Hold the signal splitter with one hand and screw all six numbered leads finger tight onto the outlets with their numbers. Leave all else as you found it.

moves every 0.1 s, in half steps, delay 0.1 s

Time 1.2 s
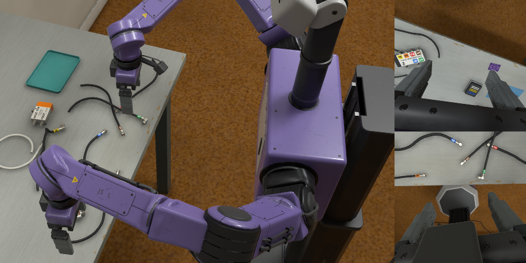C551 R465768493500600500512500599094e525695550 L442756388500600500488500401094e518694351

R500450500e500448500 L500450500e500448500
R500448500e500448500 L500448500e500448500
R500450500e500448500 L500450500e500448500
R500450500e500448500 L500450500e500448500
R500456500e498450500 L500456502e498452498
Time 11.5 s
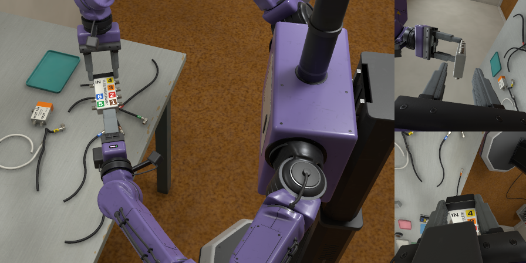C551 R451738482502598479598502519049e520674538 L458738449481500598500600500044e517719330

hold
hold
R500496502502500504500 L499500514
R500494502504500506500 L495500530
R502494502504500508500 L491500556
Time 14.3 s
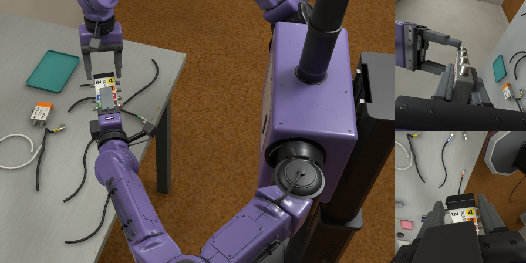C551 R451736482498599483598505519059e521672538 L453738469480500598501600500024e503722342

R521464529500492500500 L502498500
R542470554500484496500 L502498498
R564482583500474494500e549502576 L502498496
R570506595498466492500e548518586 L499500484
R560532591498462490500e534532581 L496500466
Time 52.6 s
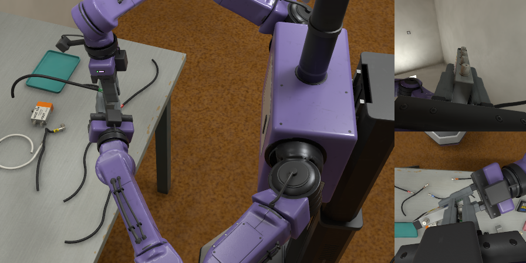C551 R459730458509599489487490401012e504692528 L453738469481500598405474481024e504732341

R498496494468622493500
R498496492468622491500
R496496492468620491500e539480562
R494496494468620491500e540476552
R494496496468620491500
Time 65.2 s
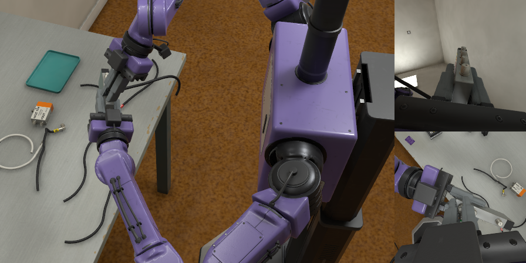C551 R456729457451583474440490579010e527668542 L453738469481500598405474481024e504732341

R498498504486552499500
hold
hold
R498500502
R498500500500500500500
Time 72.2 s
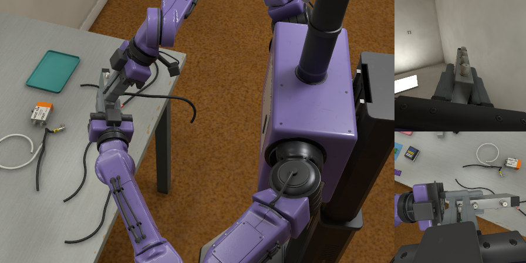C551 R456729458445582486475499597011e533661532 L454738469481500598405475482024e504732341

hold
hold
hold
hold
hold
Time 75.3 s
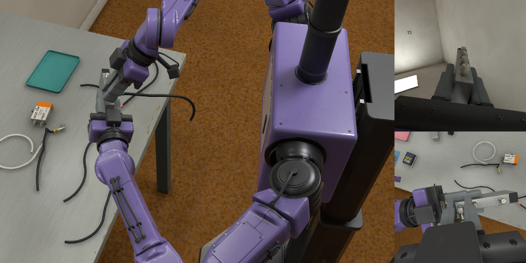C551 R456729458444582489482501598017e534660530 L454738469481500598405474482024e504732341

hold
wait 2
R504498502
R510496502
R516494503500498500500
R522492505502488502500
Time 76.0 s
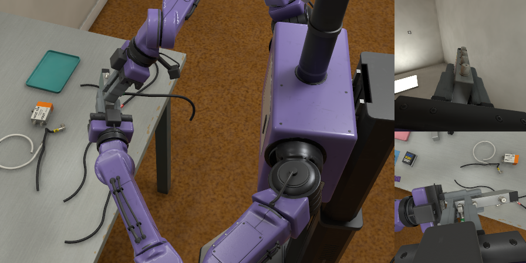C551 R457729458444582489482501598017e534660530 L454738469481500598405475482024e504732341

R524490507506472502500
R523488511514444503500e489532575
R515486515522418505500e474556595
R509484522526400505500e464576602
R505482530528396505500e466582592
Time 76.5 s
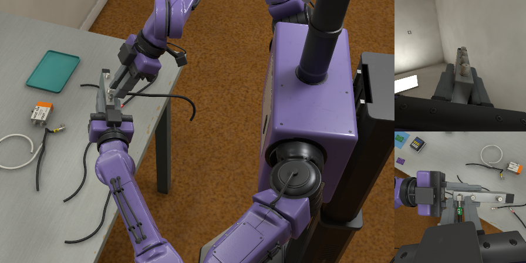C551 R461727460447582479454494589017e534664541 L454738468481500598405474482024e504731341

R510482546528410501500
R513484561526432499500
R504494582522464493500
R482504597519488487500
R449518606515506483500e493524516 L500498492
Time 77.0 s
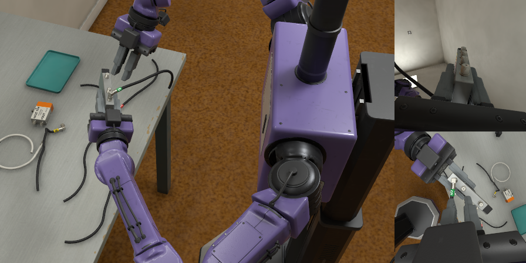C551 R463723471464588468413480544017e531677558 L454738469481500598405475482024e504731341

R421532610511512481500 L497500482
R409546604509516480500 L494500458
R414560594511516481500 L491500440
R437584569511516481500 L491498432
R460610546511516483500e459534486 L495498438
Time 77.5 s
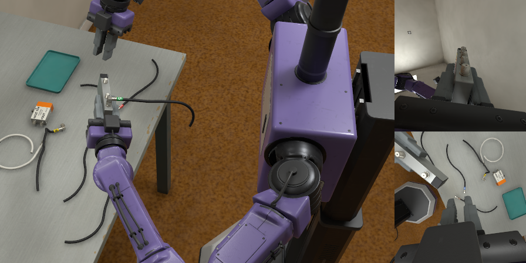C551 R448731494475594477413489548017e526683559 L453738463481501598405475482024e508731338

R479636527511516483500e459540486 L496498458500498502500
R491650514511516483500e457542484 L497498478
R494656506511516483500e455544476
R494656500511516485500e451548468
R490656496511516485500e446554458
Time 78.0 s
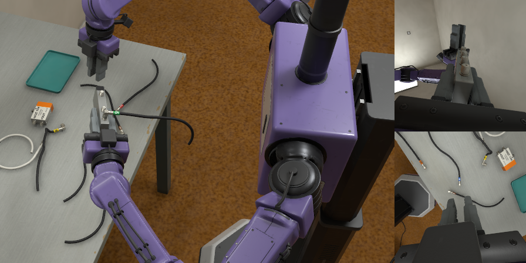C551 R442759500486598488418496557017e517691555 L452738454480500598405474481024e513729334

R490654494511516485500e444560450
R492650494511514485500e448566448
R494640496511514487500e454568448
R498612498510512492500
R500578500506508496500
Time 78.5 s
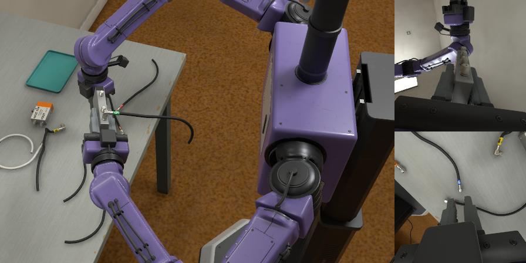C551 R440792499497600497425500566017e505705545 L452738454480500598405474481024e513729334

R500542498504504498500
hold
hold
hold
hold
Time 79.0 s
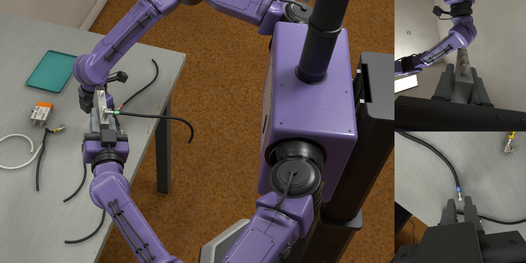C551 R440803499500600501427500568017e502710540 L452738454480500598405474481024e513729334

hold
R500498500
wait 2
R500516500
R502534500
R502554498
R502558498498500500500 L500500500
R502550498
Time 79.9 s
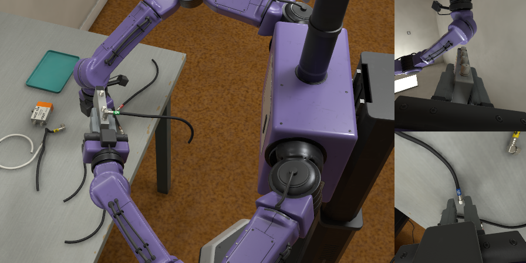C551 R440808499500600501427500569017e502713539 L452738454480500598405474481024e513729334

R502536500
R500518500
L502498500
R500502500
hold
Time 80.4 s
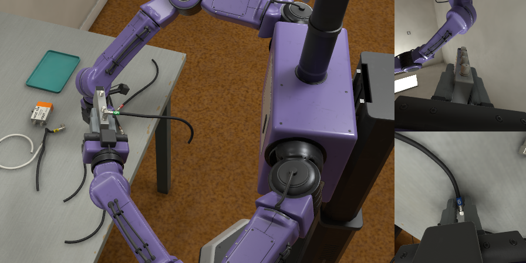C551 R440815499500600500427500569017e501717538 L452738454480500598405474481024e513729334

hold
R500498500500500500483
hold
hold
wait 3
R500492500e504500508
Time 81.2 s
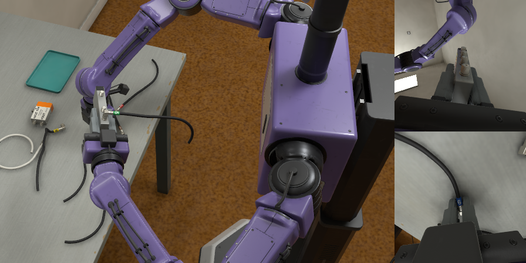C551 R440815499500600500427500569012e501717538 L452738454480500598405474481024e513729334

R500480500
R502458500
R502434500
R500410500500496500500
R502394500502488500500e515446517
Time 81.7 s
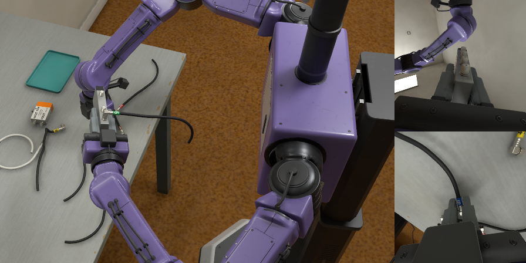C551 R440807499500600500427500569012e502714540 L452738454480500598405474481024e513729334

R502386500502468498500e517450517
R502384502504442496500e517458515
R502386504506416494500e515466511
R502388504506398494500e510472508
R502390504506388492500e508476504 L502498502500504506500
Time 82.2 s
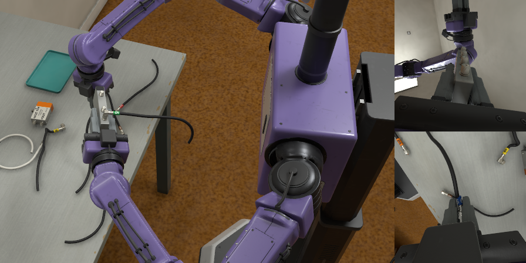C551 R440783499501600502407500537010e505703543 L452738454480500598405474481024e513729334

R502392502506386490500e506482500 L504500508499510518500
R502392504506384490500 L507500514497516532500
R500392504503384488500 L507500520496522548500
R500390504503386488500 L511498526497528560500
R502390504503388486500e501480484 L511498528499530568500
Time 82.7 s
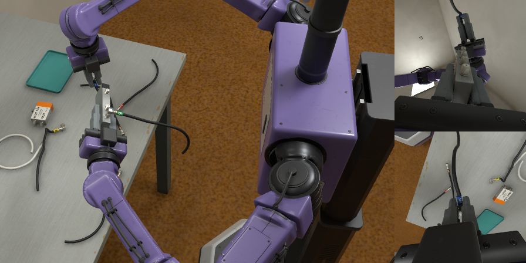C551 R440759500504600508412507453011e507698544 L453738457491499600412454492024e511731336

R506390502503400486500e501480482 L513498527501532570500
R510388498501420488500 L513498525505532570500
R521400481502446490500 L513498525507532568500
R538424456500470496500 L513500525511530568500
R557452425500488498500 L513500525515530567500
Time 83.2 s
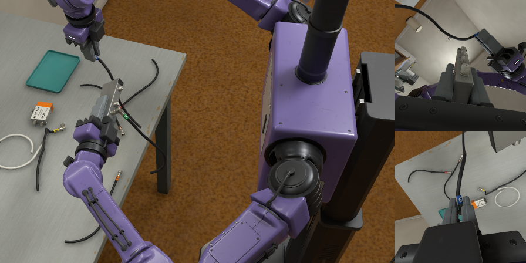C551 R443735498506599513458514410011e508692540 L456738462516499599447415508024e503735344

R572478401 L511498526519530567500
R577492390e505472470 L511498524519528559500
R557500421 L507498516514518537500
hold
R508500490
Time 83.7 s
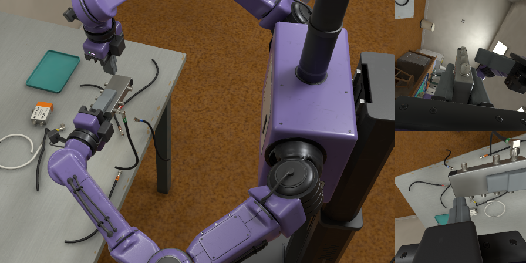C551 R456731480505599513461514409000e510685535 L458738467535499594488401503024e496739354

L502500502
hold
hold
hold
hold
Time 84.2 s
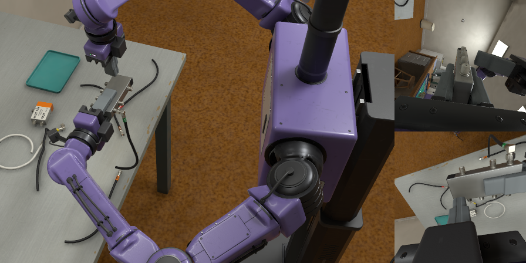C551 R457731479506599513461514409000e510685534 L458738467536499593489401503024e496739355

hold
hold
hold
hold
hold
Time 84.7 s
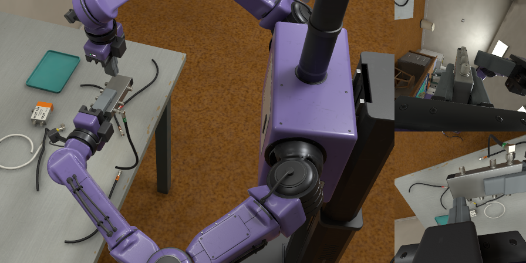C551 R457731479506599513461514409000e510685534 L458738467536499593489401503024e496739355

hold
R503494512500500500521
R505490528
R514484555500506500500
R526484581500512500500
R543490602500526500500
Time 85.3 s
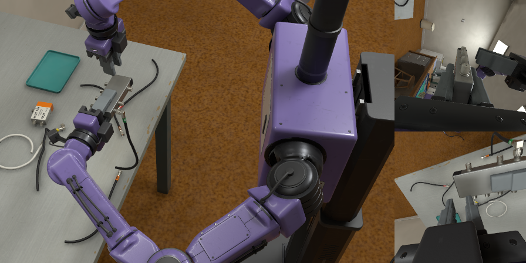C551 R457730483506599513460514409021e511684538 L458738467536499593489401503024e496739355

R557500614500540498500e564496597
R567510617502550498500e572502599
R573518619502554498500
R575532611504556496500 L500498502500496502500
R577548601504558496500 L498500502500490504500
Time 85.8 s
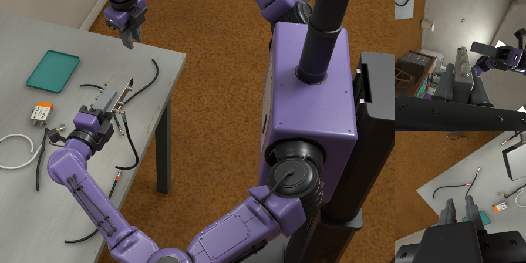C551 R469730507509599510436514425021e526683558 L458738467536499593489401503024e496739355

R576570585504558494500 L496500504500480506500
R573588575504558496500 L492500502500472508500
R573600567506558494500e563558563 L492498504502466510500
R573604565506556496500 L490498504503464512500
R575604565508556494500 L492498504503464512500e527510471
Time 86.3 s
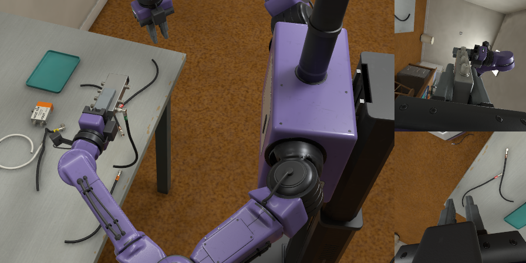C551 R485745526515599507410517459021e542691575 L456738468521500598493400502024e499739350

R575604565508556494500 L492498504500468510500e525514477
R575604561510556494500 L496500502500476506500e519516485
R572606553510556494500 L498498500500484504500
R572610539510556494500 L498500500
R573614523510556494500 L500498500
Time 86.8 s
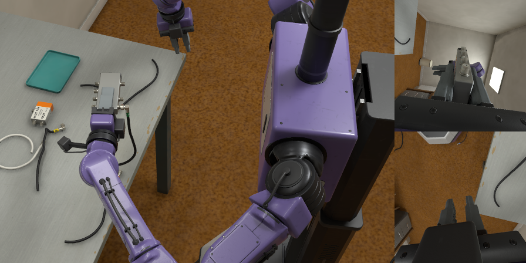C551 R501768540522597505402522501021e558707585 L455738469499500600500400500024e504741345

R574616507512554493500
R574620497512554493500
R574620491512554493500
R574620489512554493500
R572620489514554493500
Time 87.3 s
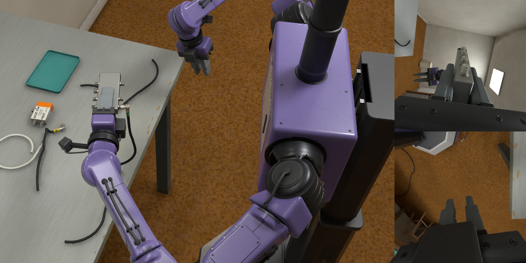C551 R517795543528596502413525543021e568721588 L455738469498500600500400500024e504741345

R567622487514554493500
R557624483516554493500e442488501
R547626478516554493500e402486492
R537630474516554493500e373498482
R531632469516554493500e368522468 Le500500502
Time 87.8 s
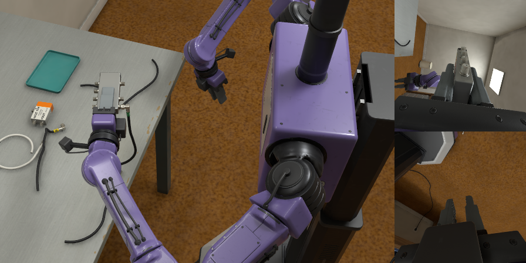C551 R531822540534594500440522577021e560721587 L455738469498500600500400500024e504742345

R527634467516554493500e376548457
R526632465516552493500e396568453
R527630467516552493500e416582448
R525620469514548493500e436586447
R519596475512538495500e458572456
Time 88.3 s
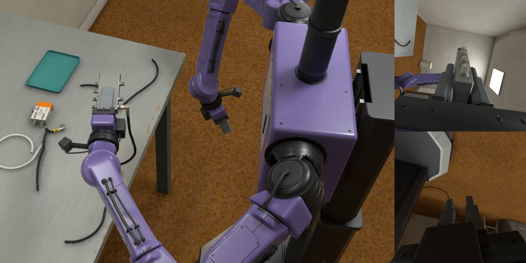C551 R538851533540592498476513596021e534731577 L455738469498500600500400500024e504742345

R511568481508528498500e477552469
R506536490e489530482
R502516494e498512494
R500504498500502500500
hold
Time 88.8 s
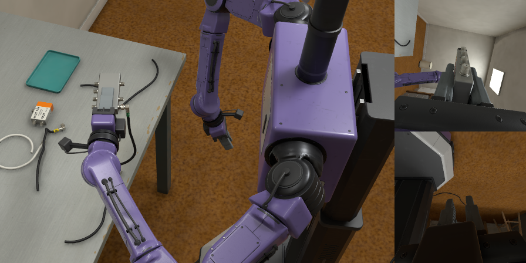C551 R541866529542591495496507600021e528742571 L455738469498500600500400500024e504742345

hold
hold
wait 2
R500502500 L500498500
R500506500e500506500 Le500506500
R500510500e500510500
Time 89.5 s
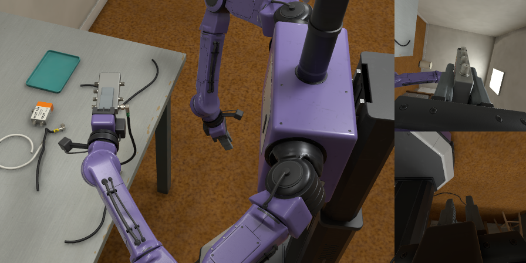C551 R541866529542591495496507600021e528742570 L455738469498500600500400500024e504742345

R500512500e500514502 Le498510500
R500514500e502516502
R500518500e500518500 Le498510498
R500520500e500520500 Le498510498
R500524500e500524500 Le496512498
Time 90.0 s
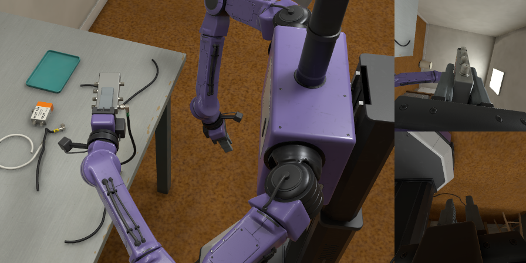C551 R541869529542591495496507600021e528745571 L455738469498500600500400500024e503743345

R500526500e500526500 Le496514498
R500528500e500530500 Le496516498
R500532500e500532500 Le496516498
R500534500e500534500 Le496516498
R500536500e500536500 Le496518500
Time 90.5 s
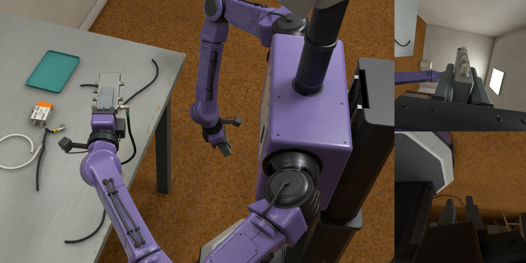C551 R540876529542591495496507600021e528751571 L455738469498501600500400501024e503746345

R500538500e500538500 L500496500e494518500
R500542500e500542500 Le494520500
R500544500e500544502 Le494522500
R500546500e500546502 Le494522500
R500546500e502548502 Le494524500
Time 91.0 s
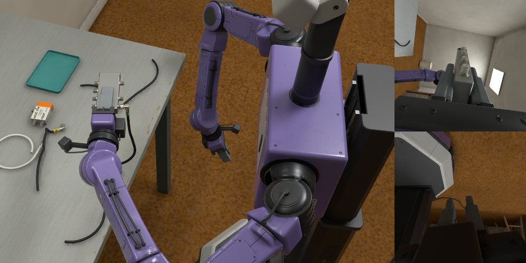C551 R540885529542591495496507600021e528760570 L455738469498501600500400501024e501750345

R502548500e502548500 Le496524502
R502550500e500548498 Le496522502
R500552500e498550496 Le496522502
R500554500e498552496 Le496522502
R500554500e498552496 Le496522502
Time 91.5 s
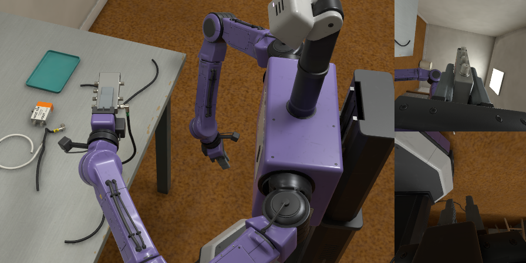C551 R541896529542591495496507600021e528771570 L455738469498501600500400501024e500755345

R500550498e498550498 Le496522502
R500552498e498550500 Le496524504
R500554500e500554500 Le496526504
R500552500e500552500 Le496526506
R500552500e500550500 Le496526506
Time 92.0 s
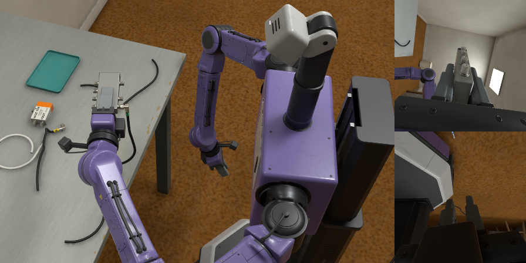C551 R540908529542591495496507600021e527782570 L455738469498500600500400500024e499760346

R500548500e500548500 Le496526506
R502548500e500548500 Le496524506
R500548500e502548502 Le496524506
R500548500e502548502 Le496524506
R500548500e500548502 Le496524508
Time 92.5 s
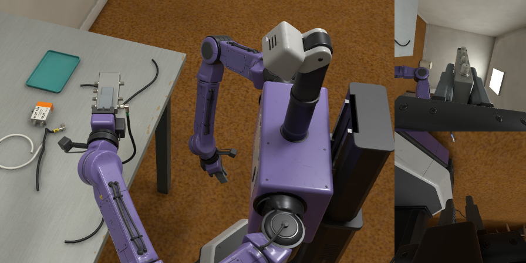C551 R541918529542591495496507600021e527793570 L455738469498501600500400501024e498766347

R500550500e500550500 Le496526508
R500550500e500550500 Le496524508
R500546500e500546500 Le498524508
R500546500e500546500 Le498524508
R500546500e500546500 Le498524510
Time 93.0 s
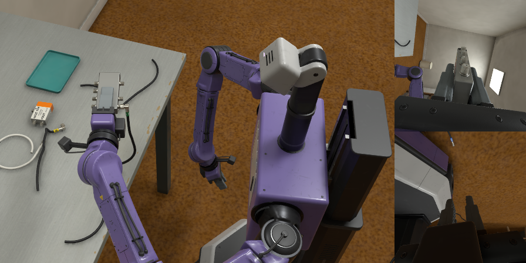C551 R541929529542591495496507600021e528804570 L455738469498501600500400501024e498771349

R500548500e500548500 Le498524510
R500548500e500548500 Le498524510
R500546500e500546500 Le499524512
R500546500e500546500 L502500500e499524512
R500546500e500546502 Le499524512
